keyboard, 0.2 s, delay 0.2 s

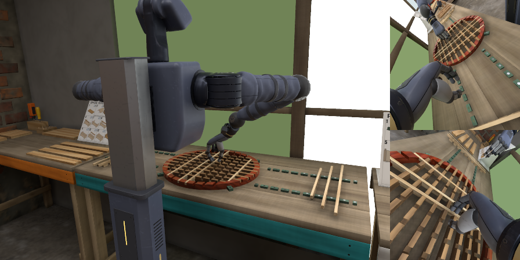R 79 444 1243, 0 100 0, -87 0 50, 22, tips 15 28 124, 24 65 125, 6 65 125, -10 40 66, -21 39 60. L -264 355 1478, 0 100 0, -86 0 50, 24, tips 14 -27 124, 24 -66 126, 6 -66 125, -9 -40 66, -22 -39 59. Base. Camera 1269, -1 23 97, 100 4 0

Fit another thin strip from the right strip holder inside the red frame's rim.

R> d42 r4 s24
